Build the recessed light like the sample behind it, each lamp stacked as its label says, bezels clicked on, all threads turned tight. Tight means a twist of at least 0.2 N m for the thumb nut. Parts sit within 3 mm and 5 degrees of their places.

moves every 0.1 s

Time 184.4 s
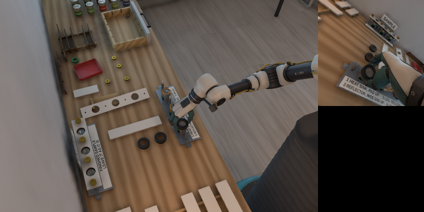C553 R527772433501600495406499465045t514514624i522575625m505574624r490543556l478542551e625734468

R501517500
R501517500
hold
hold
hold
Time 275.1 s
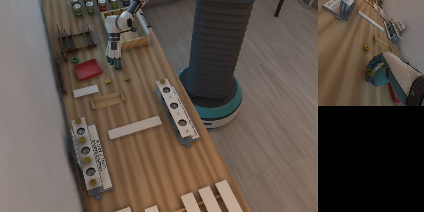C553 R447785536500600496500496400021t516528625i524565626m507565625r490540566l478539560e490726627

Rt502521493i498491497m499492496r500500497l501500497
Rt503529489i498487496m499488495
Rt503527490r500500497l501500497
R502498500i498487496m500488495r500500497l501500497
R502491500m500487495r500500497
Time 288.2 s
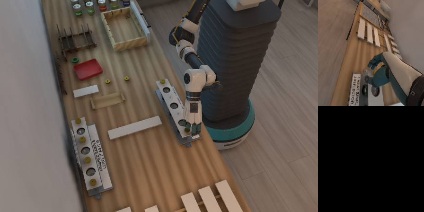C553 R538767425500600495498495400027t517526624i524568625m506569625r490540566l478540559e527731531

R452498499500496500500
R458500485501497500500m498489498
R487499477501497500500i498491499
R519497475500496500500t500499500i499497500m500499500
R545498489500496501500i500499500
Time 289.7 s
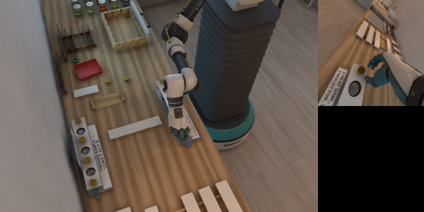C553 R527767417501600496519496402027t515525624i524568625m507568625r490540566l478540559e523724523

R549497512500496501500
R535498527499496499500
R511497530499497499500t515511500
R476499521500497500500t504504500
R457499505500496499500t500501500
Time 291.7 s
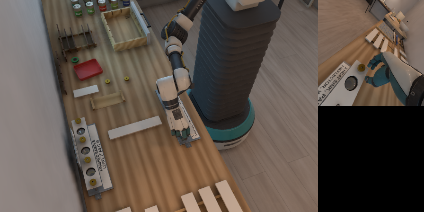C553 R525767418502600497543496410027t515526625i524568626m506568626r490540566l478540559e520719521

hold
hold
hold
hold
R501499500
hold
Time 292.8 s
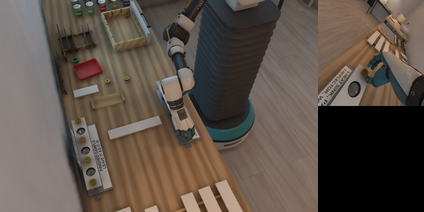C553 R531767418502600496546495411029t511524625i524568626m507568626r490540566l478540559e523721520

R533498519500496500500
R522498525500496499500t508504500
R504498521500496500500t511508499
R480499508500496500500t503503500
R468499492500496500500t500501500
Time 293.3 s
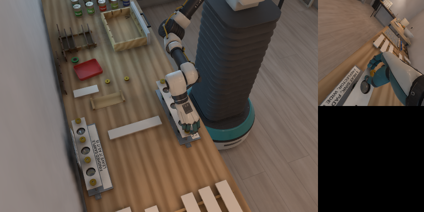C553 R534767425502600496552495415028t517526624i524568626m507571626r490540566l478540559e517721527

R469499479500496500500t498499500
R480499477501496500500m499495498
R503499492501496500500
R521499509500496500500
R520499514m500501500
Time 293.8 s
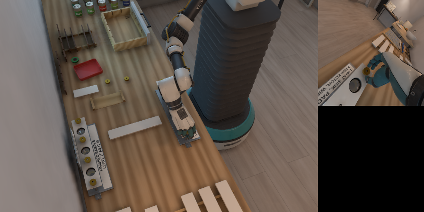C553 R532767421503600497558496418027t514526624i524568626m506568625r490540566l478540559e521719520

R509498509
hold
R501499500
R501499500
Rt500505500i500494500m500496500
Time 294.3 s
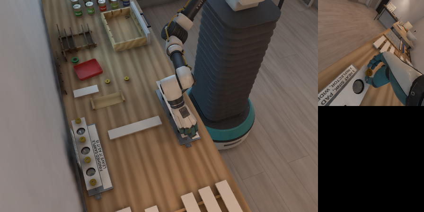C553 R532767422503600497558496418028t515525624i524568626m506569625r490540566l478540559e520720522

Rt500505500
Ri500494500m500496500
Rt500499500m500496501
Rt501510498i499495499m500497499
Rt503530488i497485494m499488494r500500498l501500498
Rt506546476i496478490m499481489r500500497
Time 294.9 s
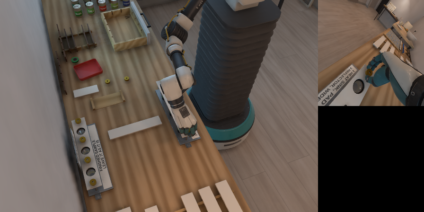C553 R532767422503600497558496418018t515528624i524561625m506562624r490540566l479539559e520720522

Rt507545475i496478489l501500497
Rt506544477i497477490m499481491r500500497
Rt506542478m498482491r500500497l500500498
Rt505540480i500477490m498483492l500500498
Rt504535484i495483493m499486494r500500497l500500498
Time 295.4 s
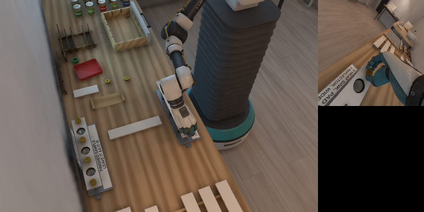C553 R532767422503600497558496418014t514530624i526558625m505562624r490540561l479540555e520720522

Rt503527490i495489496m500490496l500501498
Rt504522493i498490497m501492497r500501497l500501498
Rt503519494i498491497m501493497l500501498
R501499499t503516495i498492497m501495498r500501498l500501498
R501499500500507501500t502515496i498493498
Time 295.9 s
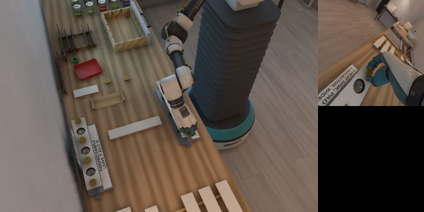C553 R532767422503600497558496418017t514529624i525560625m506562625r490541557l478541552e520720522

R501499500500520500500t503519495i498491497m500494498r499501499l500501499
R502499500499531500500t504526491i497488495m499490496
R501499500499536500500t506529489i497487495m499489495r500501499
R501499499499537500500t508528490r500502499
R500499499500537500500t511527490i498489496m500488495
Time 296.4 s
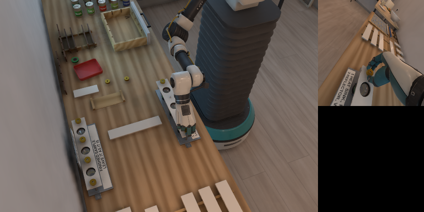C553 R533767422501600496515496401015t508530623i524559625m506563625r490542556l478542551e523727528

R500498499500537501500
R500498499500537501500t515525492i498491497
R500498500500536501500t515523492i497492497m499488495
R500498500500537500500t515522493m499489496
R500499500500537500500t516520494i497493497m499491496
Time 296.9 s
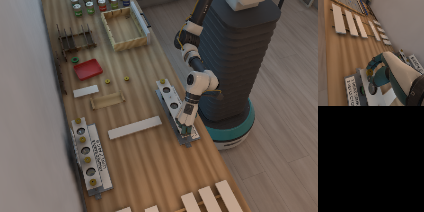C553 R533767422499600496456496411016t508530624i525559625m506564625r490543556l478542551e538735525

R500499500500537501500t515519494
R499499501501537501500t506517495i498494498
R498498503501536501500t497514495i499493498m500486494
R498498505501529501500t494515493i499493497m500488495
R499498506501516501500
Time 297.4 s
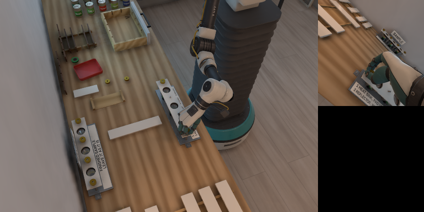C553 R533767420497600497414496450002t524541621i523553623m507564625r490543556l478542551e554734515

Rt495514495i499494498m498487496
Rt495508498i499496499m498488496
Rt494503499
Rt494500500i499497499m500489496
Rt493495502i500501500m500493497r500499502l500499501
Rt492484505i501511502m500500499r500498505l501499503
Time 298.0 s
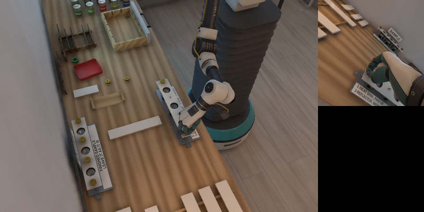C553 R533767420496600497411495454000t523548619i523553623m507564626r490543556l478542551e555733514

Rt492476505i501517502m499506499r500496507l501498507
R499500507t490474505m499506499r500498507l501498506
Rt488473504m500506500
Rt489481502i500503500m500502501r500501503l500499502
Rt498496500r500500502l500500502
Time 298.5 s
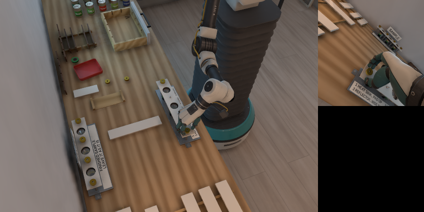C553 R533767422496600498411496454037t513519624i524570625m506571625r490540565l479539558e555734514

R501498500500496500500t502504500m500499500
R500497501500476500500
R499496502500454500500t502504500
R498496503499440500500t501504500
R498496503499438500500t498506499
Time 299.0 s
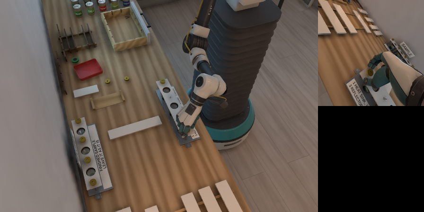C553 R533767421497600497444496417034t516521625i524570625m506570625r490540566l479539560e542735523

R500497502499441500500
R502497500500447500500t499501500
R503497500500452499500
R502498500500455499500t500499500
R501498501499456499500
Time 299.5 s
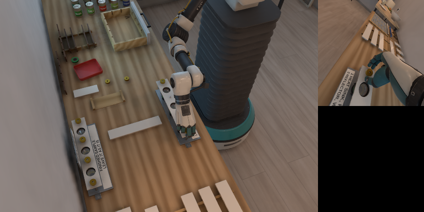C553 R533767422501600497528497404031t515524624i524570625m506570625r490540566l479539560e521724526

R500498501499464499500
R500498501499480499500
hold
hold
R501498501500500500500
hold
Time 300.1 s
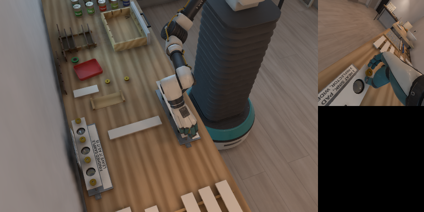C553 R532767422503600496558496418032t515523624i524570625m506570625r490540566l479539560e520720522

Rt500504500i500495500m500495500
R501499501t500509500
Rt500504500i500495500m500495500
R501499501t500499500i500495500m500495500
Rt500504499i500498499m500498499
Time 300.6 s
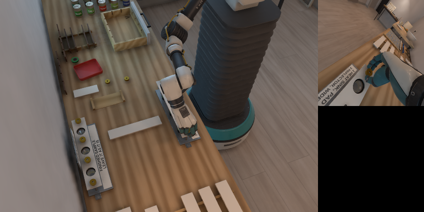C553 R532767422503600496558496418022t515526624i524564625m506563625r490540566l479539560e520720522

Rt502520494i499492497m500492496r500501498l500500498
Rt504538484i498484494m499485492r500500497l501500497
Rt507549472i497477490m499478488
Rr500500497l501501497
Rt507547472i494477489m500478488r500500497
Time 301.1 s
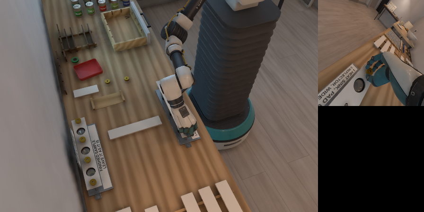C553 R532767422502600497558496418010t515533623i530557623m502560623r490540562l479540556e520720522

Rt507544475i492483492m503479489l500500498
Rt505538480i490485494m503483492r500500497l500500498
Rt503532485i490487495m502486494l500500498
Rt502525490i492488495m502489495r500501497l500501498
Rt503519494i495491497m502490496r500501497l500501498
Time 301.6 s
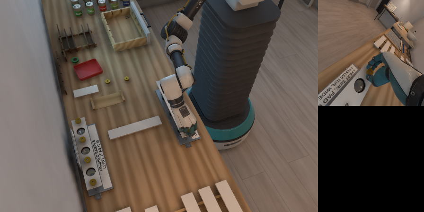C553 R533767423503600497558496419015t514531624i525559624m505564625r490541558l479540553e520720522

Rt504515496i496494498m501491497l500501498
R500498497500502500500t504514496i498496498m501492497r500501498
R501499498500513500500i498495498l500501499
R501499500499525500500t503519494i499493497m500492496r499502499
R502499500499534500500t504528490i498488496m499489495
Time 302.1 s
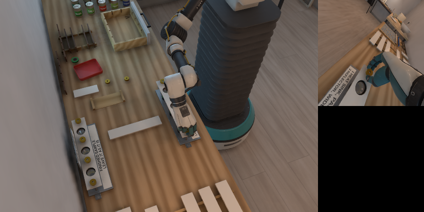C553 R532767422502600496539496408017t512529624i524561624m507563625r490542556l478542551e520722524

R501499500499536500500t507536484i497484494m498483492
R501499499500536500500t510538482i497483493m498481490
R500498499500537501500t514538483
R499498499500537501500t517536484i497485494
R501498500499537500500t517533486m500484493
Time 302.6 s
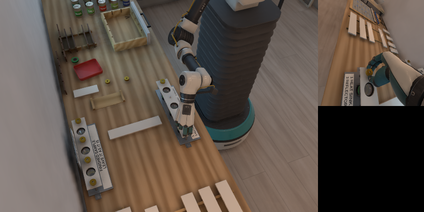C553 R532767422500600496480496402014t506531623i524560624m506561624r490543556l478542551e529731528

R502498501499537500500t519529488i497487495m500487494
R503498500499537500500t519525490i497488495m500492496
R505498500500537501500t519519494i498489496m500496498
R506498499500536501500t516516495i497490496m500498499
R507497497500524500500t515513496i498488496m500501501
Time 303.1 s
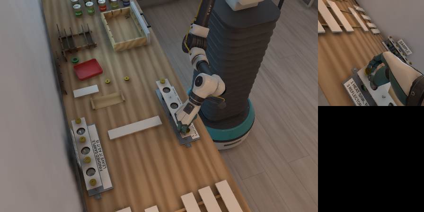C553 R531767423496600497428496431011t509534623i523563625m506557623r490543556l478542551e545736522

Rt514512497i498489497m500501501
R505497497499503500500t516515495i498486495m500498499
Rt517517495i498485495m500496499
Rm500497499
R506498497499500499500t518518494m500496499
Rt517517494i497486495m500497499
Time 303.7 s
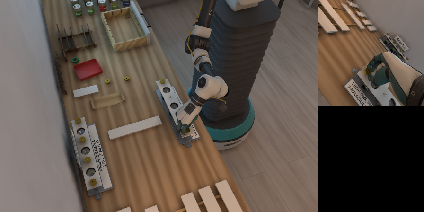C553 R531767423496600497425495434011t508534623i524563625m506557623r490543556l478542551e548736520

Rt516515495i497488496m500498499
Rt509508498i498493498m500499499
Rt501501500i500499500m500499500
Rt500498500i501502500m500502500
Rt502496500i501504500m500503500
Rt504490501i500509500m500510501r500499502l500499501
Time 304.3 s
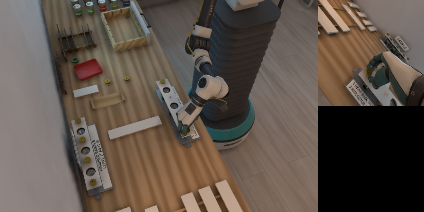C553 R532767422496600497425495434019t506530623i524566625m506562624r490543556l478542551e549736520

Rt508485501i500511500m500516501r500498504l501498503
Rt509485501i499507500m501516501r500499503l501498506
Rt509487501m500509501r500499506l500499504
Rt505495500m500501500
Rt500501500m500497500r500499505l500500502
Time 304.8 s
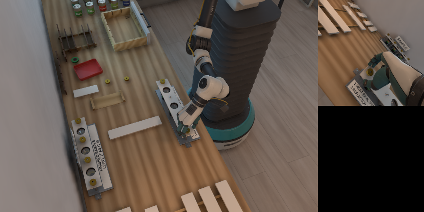C553 R533767422497600497425495434047t518514624i523575626m506577625r490541563l478540556e549736519

R500494501t498504500
R500486501t498504500r500500502
R500480501l501500502
R501480501r500500501
R501485502
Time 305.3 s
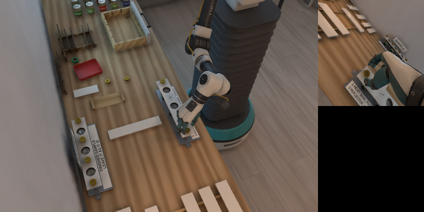C553 R533761422497600497425495434042t515518624i523575626m506575625r490540566l479540559e548735518

R501490501l500499501
hold
hold
hold
B500500497
B500500488
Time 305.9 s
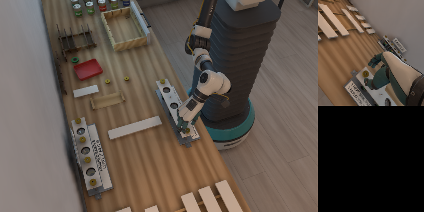C553 R532760422497600497425495434042t515518624i523575626m506575625r490540566l478539560e548734518

B500500473
B499500457
B498501444
B498501434
B499501429
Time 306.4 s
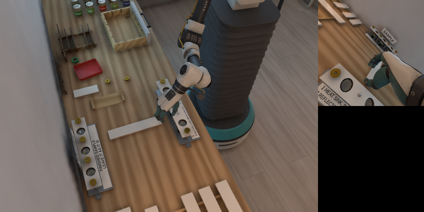C553 R507760437496600497415495447042t515518624i523575626m506575625r490540566l478539560e538734530

B499500425
R501499500 B498501424
B498501429
B499501435
B499500445
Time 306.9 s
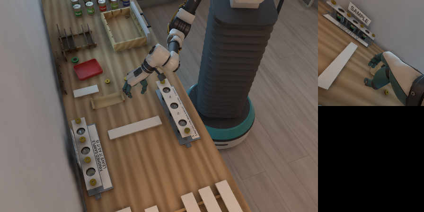C553 R473760470496600498404495471042t515518624i523575626m506575625r490540566l478539560e527734551

B499500459
B499500473
B500500488
hold
hold
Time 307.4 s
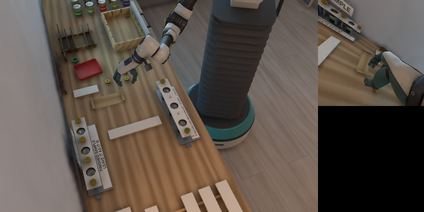C553 R464760483496600499402495479042t515518624i523575626m506575625r490540566l478539560e524734559

hold
hold
hold
R496498506500498500500
R489498512500496500500
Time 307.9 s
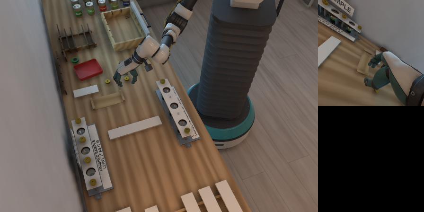C553 R464760483496600499402495478042t515518624i523575626m506575625r490540566l478539560e524734560

R478498522500493500500
R469498529500490500500
R462498536500488500500
R460499537500487500500
R461503537500487500500
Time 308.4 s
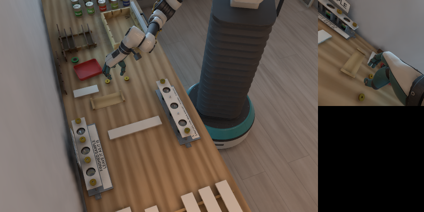C553 R448761497496600499408496462042t515518624i523575626m506575625r490540566l478539560e507726580

R464511534499488500500
R473522526499491500500
R483531517500495500500
R493529508
R498520502500499501500
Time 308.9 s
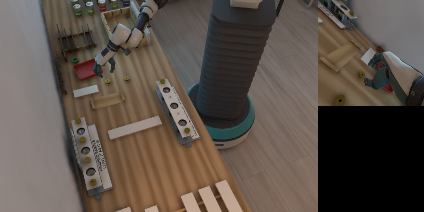C553 R436771508497600498413496450042t515518624i523575626m506575625r490540566l478539560e500719591

R500508500
R501504501
R501500501
hold
hold
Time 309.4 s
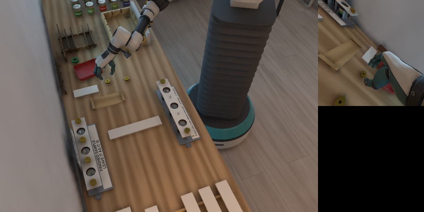C553 R435775508496600498414495450042t515518624i523575626m506575625r490540566l478539560e502721591

R502510499t500504500i500495500m500495500
R502521499
R503525499
R501519500t499500500i500499500m500499500
R501513500t500509499i500495499m500496499r500500499l501500499
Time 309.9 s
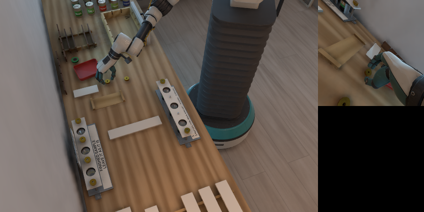C553 R435784508496600498414495450033t515521624i523570625m506570625r490540566l478539560e506726587

R501508501t500502500i501500500m500499500r501500500l501500500
R501502500t501509499i500495499m500495499r500500499l501500499
Rt500498501i500502501m500502501r500500501l500500501
Rt499497501i500502500
hold
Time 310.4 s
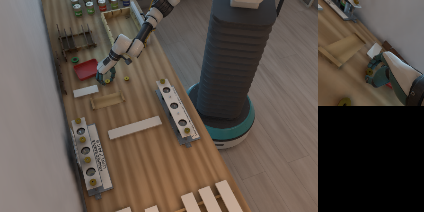C553 R435785508496600497414495450028t515526624i524569625m506570625r490540567l479539560e507727586

Rt499495501m500501500
Rt500503501i500495500m500494500l500500499
Ri500496500r500500499
Rt500504500i500496500
Rt500506500i500495500m500494500
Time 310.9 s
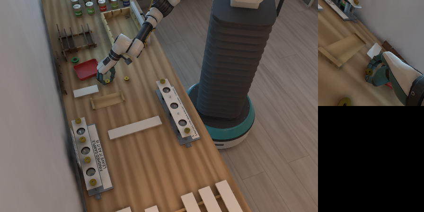C553 R435785508496600497414495450022t515527625i524566625m506565626r490540566l478539559e507727586

Rt500506499
Rt500501499i500495500m500499499
Rt500504499i500499500m500498499
Rt501515496i499496498m500493497r500500499l501501499
Rt502525492i498491496m499488495r500500497l501501498
Rt503532488i498487495m499485493l501500497
